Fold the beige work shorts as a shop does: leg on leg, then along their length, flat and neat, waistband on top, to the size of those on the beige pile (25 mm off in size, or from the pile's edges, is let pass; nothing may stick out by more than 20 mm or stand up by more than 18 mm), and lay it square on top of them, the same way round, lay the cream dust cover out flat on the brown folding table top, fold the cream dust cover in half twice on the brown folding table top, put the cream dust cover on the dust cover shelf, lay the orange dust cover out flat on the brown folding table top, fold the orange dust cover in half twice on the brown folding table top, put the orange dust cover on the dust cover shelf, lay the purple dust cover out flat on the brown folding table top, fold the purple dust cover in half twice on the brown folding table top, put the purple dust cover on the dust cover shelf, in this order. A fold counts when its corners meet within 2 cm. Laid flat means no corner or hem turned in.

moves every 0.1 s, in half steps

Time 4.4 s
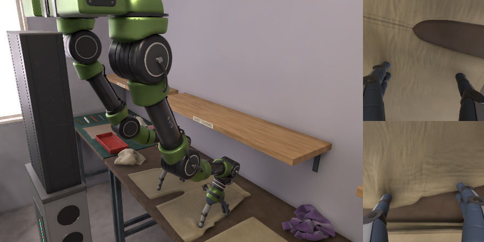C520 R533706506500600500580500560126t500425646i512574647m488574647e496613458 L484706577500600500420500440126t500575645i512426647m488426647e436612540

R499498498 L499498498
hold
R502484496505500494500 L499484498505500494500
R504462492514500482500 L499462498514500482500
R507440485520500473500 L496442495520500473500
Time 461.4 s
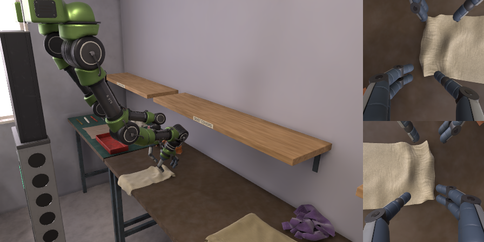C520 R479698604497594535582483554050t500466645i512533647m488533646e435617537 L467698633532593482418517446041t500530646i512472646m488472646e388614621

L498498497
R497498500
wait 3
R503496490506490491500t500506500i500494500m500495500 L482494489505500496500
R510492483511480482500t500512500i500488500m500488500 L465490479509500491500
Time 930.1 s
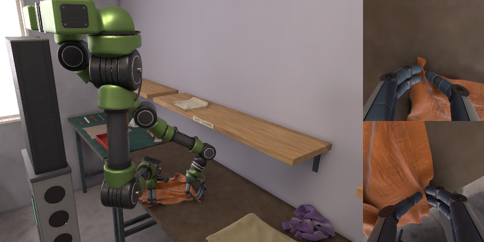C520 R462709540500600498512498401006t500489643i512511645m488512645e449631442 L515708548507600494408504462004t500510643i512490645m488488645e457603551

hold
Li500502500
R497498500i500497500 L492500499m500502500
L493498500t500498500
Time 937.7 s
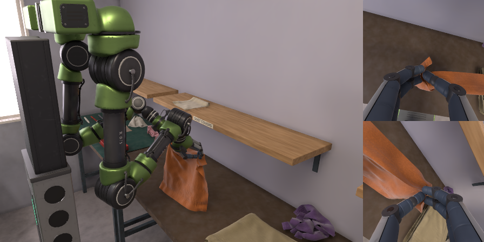C520 R515642527560569540578439489000t500494643i512506645m488506645e445631444 L485642574547583531564492424000t500507643i512493645m488493645e374630537

hold
R497488500e501492502 L497488500e500492500
R497472500e501474502 L499472498e501474502
R497452500e502458503 L499452498e503458500
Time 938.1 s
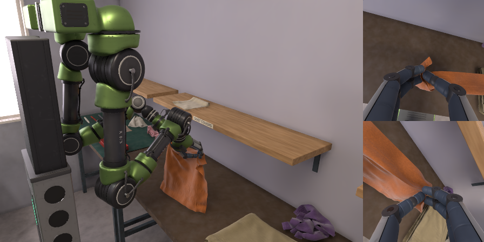C520 R515641527560569540578439489000t500494643i512506645m488506645e445630444 L485641574547583531564492424000t500507643i512493645m488493645e375629537

R499438498e504448505 L499438498e504448502
R499434498e504444505 L498432497e504446502
R499436498e502444503 L498436497e503444500
R498450497e498442497 L499450498e497442500
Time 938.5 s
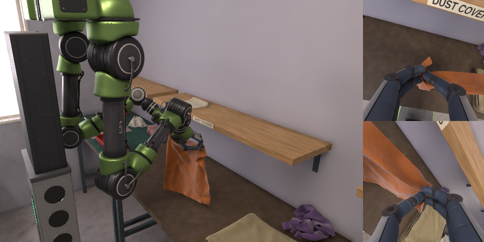C520 R515631527560569540578439488000t500494643i512506645m488506645e445622445 L485631574547583531564492424000t500507643i512493645m488493645e375620537

Re496458495 L497470500e496458498
Le496476498
hold
hold
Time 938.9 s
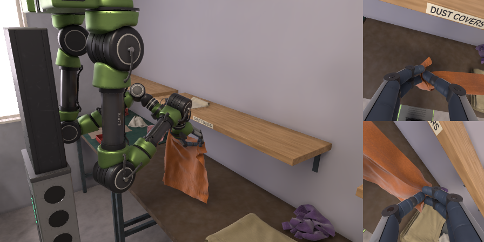C520 R515628527560569540578439489000t500494643i512506645m488506645e444616444 L485627574547583531564492424000t500507643i512493645m488493645e374615537

hold
B496500500
L499498498 B485500500
R496496498 B469500500
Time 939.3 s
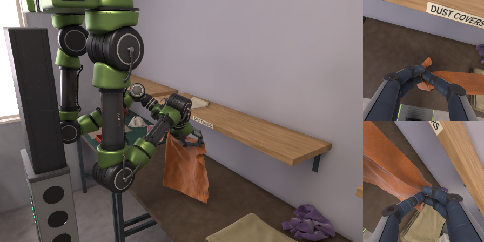C520 R514628526560570540579439489000t500494643i512506645m488506645e442616443 L484628573547583531564492424000t500507643i512493645m488493645e372615535

B458500500
B455500500
B461500500
B475500500
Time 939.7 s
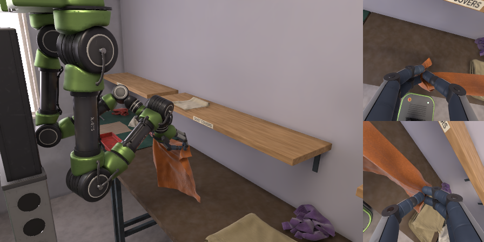C520 R496627515560569540578438488000t500494643i512506645m488506645e427616433 L466626561548582531564492424000t500507643i512493645m488493645e357615525

R514506509498500501500
hold
hold
L503502500498500501500
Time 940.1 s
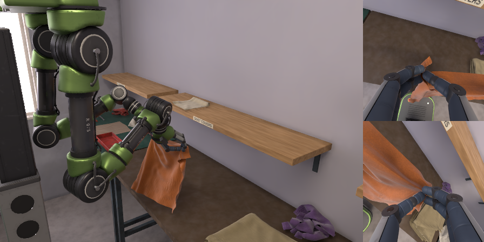C520 R497628516560570540578439489000t500494643i512506645m488506645e427616433 L468628562547583531564492424000t500507643i512493645m488493645e357615525

hold
L485492489
hold
hold
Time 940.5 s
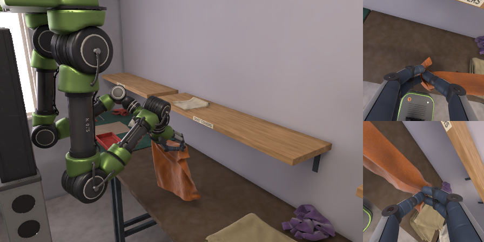C520 R495627514560569540578438489000t500494643i512506645m488506645e426616432 L465627561547583531564492424000t500507643i512493645m488493645e356615524

L506502505
hold
hold
hold
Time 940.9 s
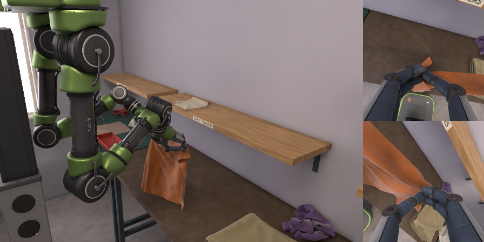C520 R497628515560570540578439489000t500494643i512506645m488506645e426616432 L467627562547583530564492424000t500507643i512493645m488493645e356615525

hold
hold
hold
hold
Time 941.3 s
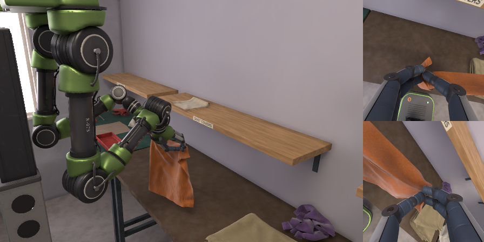C520 R496627515560569540578439489000t500494643i512506645m488506645e426616432 L466627561547583530564492424000t500507643i512493645m488493645e356615525

R499500498 L499500498498500501500
R483500487498500504500 L482500489496500508500
R465500476495500506500 L465500476489500515500
R451500466494500509500 L448500466486500522500
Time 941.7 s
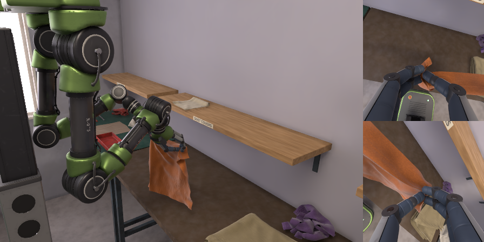C520 R494628514559571539579440489000t500494643i512506645m488506645e425616431 L464627560544585529564492424000t500507643i512493645m488493645e356615525

R445502461494500509500 L443502462483498525500
R443508459494500509500 L439508460486498522500
R442512458494500509500 L439512460489500518500
R441516459493500510500 L439516460491500514500
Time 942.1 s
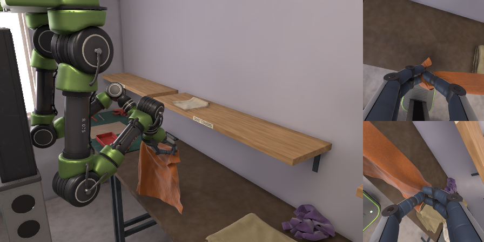C520 R486629508556575537582443491000t500494643i512506645m488506645e421615425 L455629554534592522566494425000t500507643i512493645m488493645e353615523

R439518460493500510500 L439518460492500513500
R439520460494500509500 L441520459493500510500
R442522461494500509500 L443522459493500510500
R453534470 L455536468496500505500
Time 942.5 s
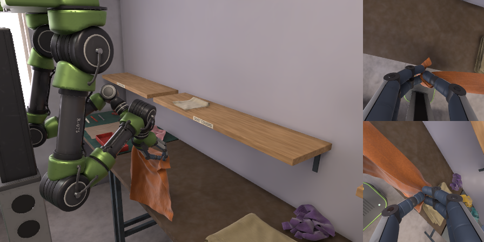C520 R476632502552579534585447493000t500494643i512506645m488506645e416613417 L446632548528594518566495425000t500507643i512493645m488493645e345612521

R470548480496500505500 L470550480500500500500
R483560490 L482562489502500496500
R490566493 L487566492504500495500
R491568494500500503500 L490568493505500494500
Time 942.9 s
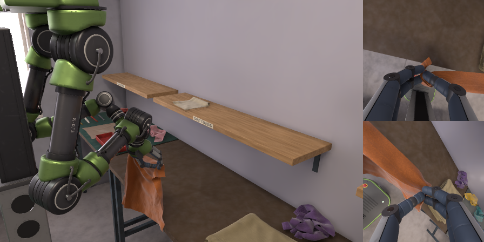C520 R472640499550580533586449494000t500494643i512506645m488506645e413611411 L442640545528594518566495425000t500507643i512493645m488493645e336609518

R494568495 L491568494505500494500
R505570504 L505570504506500491500
R519570513 L521570515506500491500
R532570521502500499500 L532570524506500488500
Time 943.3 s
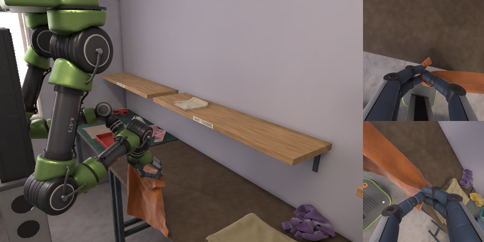C520 R473651499549581533586450494000t500494643i512506645m488506645e412610410 L442651545532592521566494425000t500507643i512493645m488493645e332607517

R540570525 L537572527507500490500
R542570527502500496500 L540572528507500490500
R542570527 L540572528507500490500
R540570525502500496500 L539572526506500488500
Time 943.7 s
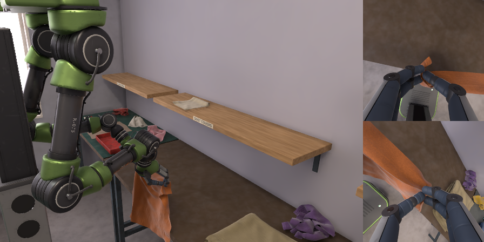C520 R479663503550580533586449493000t500494643i512506645m488506645e414612415 L449663550537590525565494425000t500507643i512493645m488493645e336609518

R540570525 L539570526506500488500
R546564529502500496500 L543564528507500490500
R549556534502500496500 L549556534506500491500
R553550536502500496500 L553550536506500491500
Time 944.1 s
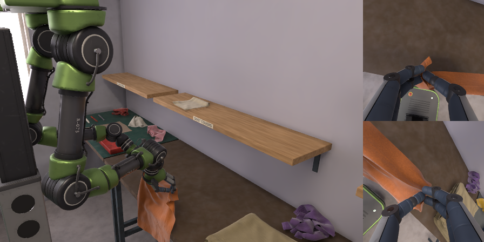C520 R486673508552579534585447493000t500494643i512506645m488506645e417614422 L456673554542587527565493424000t500507643i512493645m488493645e342611519

R554548537504500495500 L554548537
R553548536 L553546536505500494500
R552548534504500495500 L553546536505500494500
R552546534 L553546536505500494500
